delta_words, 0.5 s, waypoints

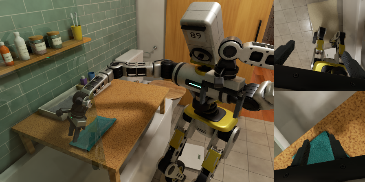R -348 631 686, -33 93 -19, -62 -5 78, 45. L 269 374 532, 0 100 0, -67 0 74, 110. Base. Camera 689, -2 49 87, 100 4 0

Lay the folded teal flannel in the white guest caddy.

R right 12 up 1 near 4 tipnear 4 cw 31 tipleft 12 open 11 L right 0 B500500500
